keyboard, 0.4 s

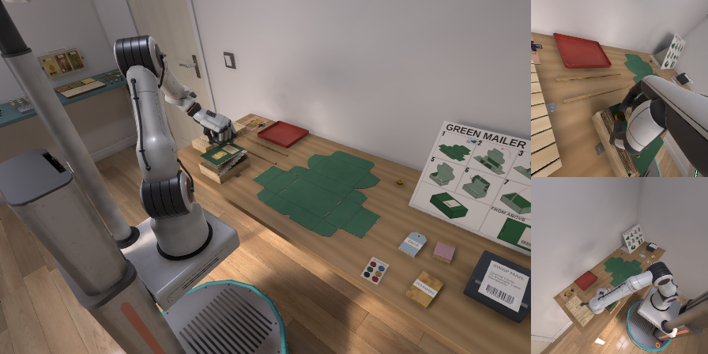R -257 660 1131, 1 100 3, 99 0 -13, 7, tips 24 46 154, 26 86 156, 9 62 90, -14 59 80, -31 59 73. Base. Camera 749, -6 60 80, 99 10 0

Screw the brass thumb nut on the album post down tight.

> a4 r1 e44 x7
